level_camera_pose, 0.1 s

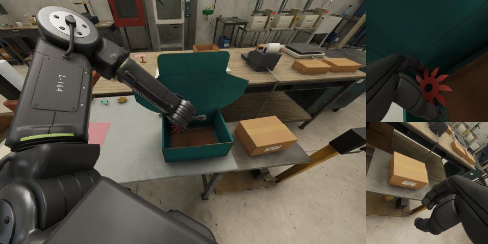R 480 328 62, 0 100 0, 42 0 91, 25, tips 13 21 104, 18 58 105, 3 57 105, -11 58 102, -23 60 91. L -18 434 364, 0 100 0, 25 0 -97, 66, tips 12 1 105, 21 -80 105, 5 -76 105, -9 -36 47, -18 -35 42. Base. Head 25 48. Camera 578, 0 74 67, 100 0 0
R620582265500600500542500591025t500500500i500500500m500500500r500500500l500500500 L495608341500600500525500403066t500500500i500500500m500500500r500500500l500500500 B500500500 E500500

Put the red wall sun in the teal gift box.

Rr500499500l500499500 L496618341500600500525500403051t502483501i499513501m500502499 E499500
